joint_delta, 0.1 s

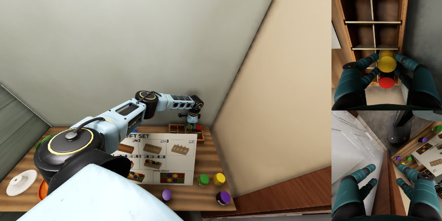R joints 19 132 25 130 -30 92 134, 261 -229 497, 0 0 -100, 0 100 0, 45, tips 19 -31 131, 19 30 131, -19 30 131, -19 -30 131. L joints 71 26 -95 51 -95 69 64, 584 225 76, 1 -1 -100, 80 60 1, 33, tips 19 25 131, 19 -24 131, -19 -24 131, -19 25 131. Torso joints 841. Base. Head 40 45. Camera 114 52 705, 54 45 -71, 64 -77 0

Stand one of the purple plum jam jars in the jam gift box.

R500500500500500500500499t500500500i500500500m500500500r500500500 L527526502560499527532501t500500500i500500501m500500500r500500500 B500500500
